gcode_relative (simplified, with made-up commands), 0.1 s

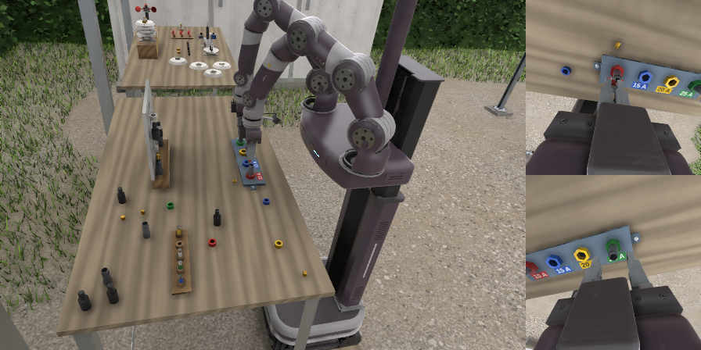R 316 -353 91, 0 0 -100, -8 -100 0, 47. L 327 -102 120, 1 1 -100, 0 -100 -1, 9. Base. Camera 563 939 815, -22 -78 -59, -97 21 8

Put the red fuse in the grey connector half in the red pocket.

T2 G91 G1 X-1.8 Y-3.1 Z-2.5 A0.0 B0.0 C0.0 S0.5
